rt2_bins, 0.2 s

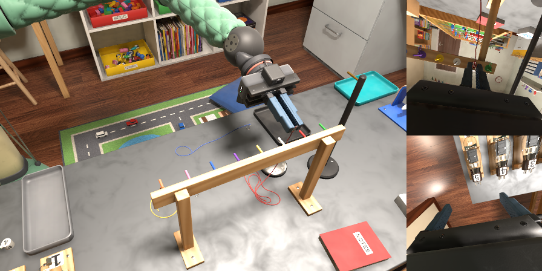R 885 53 178, 0 0 -100, 0 100 0, 110. L 725 897 178, 97 0 -26, 0 100 0, 9. Camera 1037 585 586, -63 26 -73, 40 92 -1

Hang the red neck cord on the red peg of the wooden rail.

0 128 128 128 128 128 128 0 129 128 128 128 128 128 234
